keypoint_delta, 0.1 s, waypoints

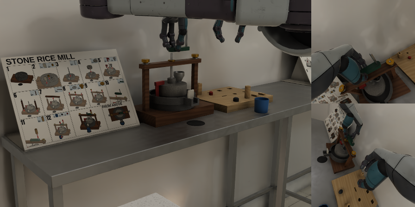R 305 125 1594, -1 100 1, -98 -1 20, 40, tips 21 28 153, 34 88 154, 10 88 155. L 72 146 1476, 1 100 6, 61 4 -79, 20, tips 21 -37 153, 33 -77 155, 9 -77 154. Base. Camera 419, 0 25 97, 100 0 0

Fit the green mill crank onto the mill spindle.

R500500500504500498495500500t500500500i500500500m500500500 L500504500491499511509501489t504468488i498516494m499513494 B500501500
